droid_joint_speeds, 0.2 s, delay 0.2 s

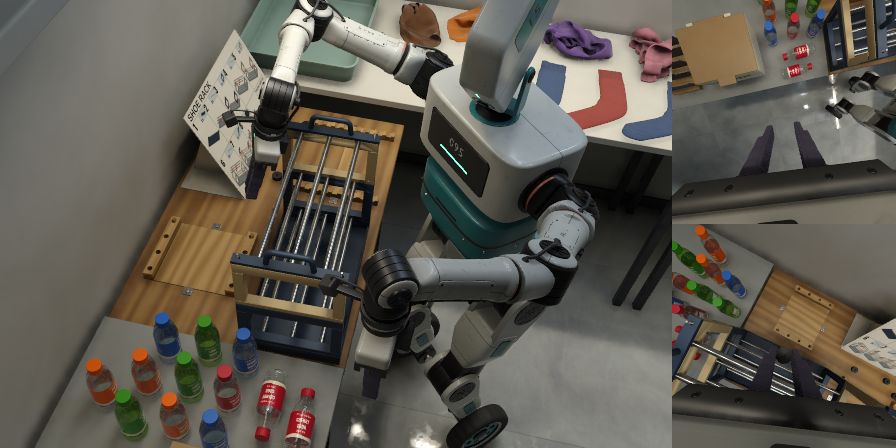R joints 117 37 -104 95 -82 88 77, 525 -200 1066, 22 -9 -97, -36 -93 1, 27. L joints 122 34 -103 42 -76 112 -36, 557 378 1185, 0 0 -100, -70 -72 0, 38. Torso joints 365. Base. Camera 905 822 2174, -34 -57 -75, -89 46 4

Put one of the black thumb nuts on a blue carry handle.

[-0.06, -0.70, 0.14, -0.84, 0.08, 0.08, -0.37, 0.87, 0.00, 0.00, 0.00, 0.01, 0.00, 0.00, 0.01, 0.71, 0.000, 0.000, 0.000, 0.00]
